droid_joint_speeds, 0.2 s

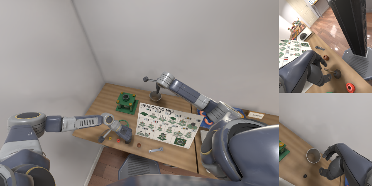R joints 51 58 -83 103 26 -88 66, 523 -220 292, 0 0 -100, 93 -37 0, 32, tips 15 23 124, 24 70 125, 6 70 126, -10 40 66, -21 39 60. L joints 36 64 -129 89 105 -41 -85, 275 55 93, 0 0 -100, 58 81 0, 14, tips 15 -26 124, 15 -67 125, 6 -44 74, -10 -40 66, -22 -39 60. Torso joints 825. Base. Camera 109 -13 819, 61 -10 -79, -17 -99 0

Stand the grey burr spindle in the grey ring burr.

[0.00, 0.00, 0.00, 0.00, 0.00, 0.00, 0.00, 0.67, 0.000, 0.000, 0.000, 0.000, 0.000, 0.000, 0.000, 0.000, 0.000, 0.000, 0.000, 0.000, 0.000, 0.000, 0.000, -0.04, -0.07, -0.04, -0.12, 0.05, 0.04, -0.10, 0.85, 0.000, 0.000, 0.000, 0.000, 0.000, 0.000, 0.000, 0.000, 0.000, 0.000, 0.000, 0.000, 0.000, 0.000, 0.000, 0.000, 0.000, 0.000, 0.00]
